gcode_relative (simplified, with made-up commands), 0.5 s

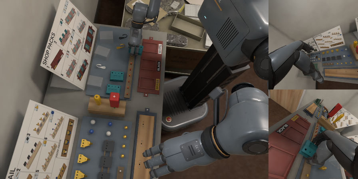R 341 -245 58, 1 1 -100, 55 83 2, 53, tips 17 11 124, 27 80 125, 6 80 124, -14 42 57. L 500 347 558, 0 0 -100, -100 0 0, 96, tips 17 13 122, 29 -106 123, 6 -107 125, -18 -107 121. Base. Camera 628 347 1097, -17 -32 -93, -94 34 6

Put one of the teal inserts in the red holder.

T1 G91 G1 X-93.8 Y-11.9 Z-14.3 A0.2 B0.0 C6.6 S37.9
T2 G91 G1 X-0.3 Y0.0 Z-0.1
